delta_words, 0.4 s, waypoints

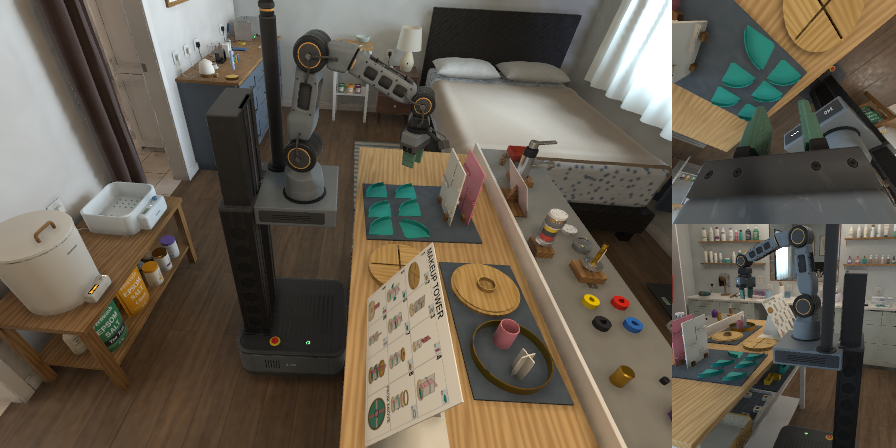R 261 558 1003, 0 100 -1, -63 -1 -77, 36. Base. Camera 900, 2 64 77, 100 -3 0

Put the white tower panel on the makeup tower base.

R right 115 down 16 away 86 cw 26 tipright 1 B500500500
